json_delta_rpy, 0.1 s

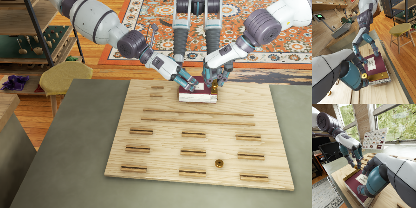R 597 -32 83, -21 69 -69, 89 43 17, 44, tips 24 27 153, 30 91 154, 7 93 154. L 632 60 100, 0 -3 -100, -25 97 -3, 9, tips 22 -37 153, 24 -78 156, 9 -55 79. Base. Camera 1431 -30 772, -71 -11 -70, -11 99 -5

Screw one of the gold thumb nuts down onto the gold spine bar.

{"right": {"grip": 0.39}, "left": {"grip": 0.00}}
